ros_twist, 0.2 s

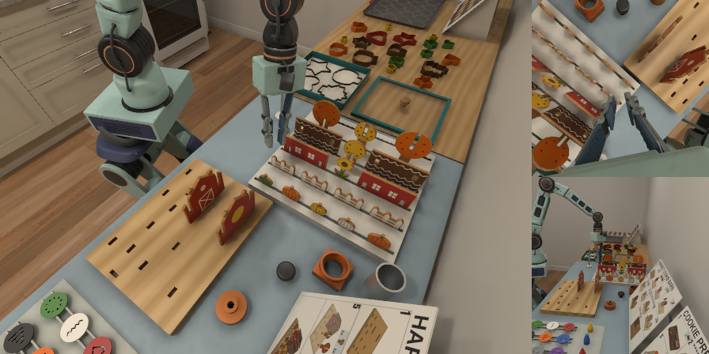R 444 -131 155, 2 -20 -98, -82 -56 10, 22. Base. Camera 518 -594 609, -12 60 -79, 98 21 0

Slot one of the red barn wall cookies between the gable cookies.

twist: {linear: {x: 0.078, y: 0.068, z: -0.028}, angular: {x: 0.22, y: 0.11, z: 0.59}}
gripper: {position: 0.022}
cmd_vel: {linear: {x: 0.000, y: 0.000}, angular: {z: 0.00}}
